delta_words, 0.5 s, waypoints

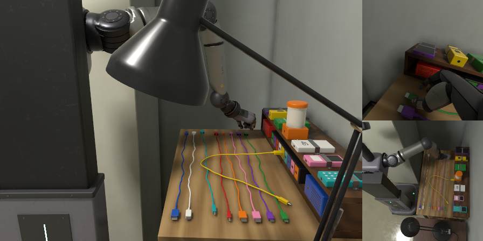R 255 354 1135, 14 81 57, 97 0 -23, 12, tips 13 22 104, 13 57 105, 6 37 62, -8 34 56. Base. Camera 392, 0 28 96, 100 1 0

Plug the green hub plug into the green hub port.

R right 1 down 26 away 1 tipleft 1 close 1t500500500i500501500m500500500r500500499 B500500500
